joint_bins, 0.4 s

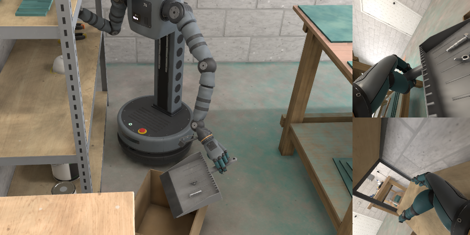R joints -15 24 34 135 78 -49 62, 407 -217 818, 49 87 0, 87 -49 -6, 96, tips 15 -12 123, 21 106 124, 4 106 125, -13 107 122, -28 104 102. L joints 23 56 -84 48 1 -52 120, 277 626 388, -18 50 -85, -55 -77 -34, 0, tips 15 -37 122, 23 -49 124, 6 -48 123, -10 -44 56, -22 -41 51. Torso joints 459. Camera 1414 1245 1601, -63 -49 -59, -64 77 4

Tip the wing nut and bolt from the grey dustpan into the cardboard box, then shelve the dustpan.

128 128 128 128 128 128 128 255 128 128 128 128 128 128 128 128 128 128 128 128 128 128 128 145 103 125 109 135 98 83 0 127 129 129 128 128 128 128 128 128 128 128 128 128 128 128 128
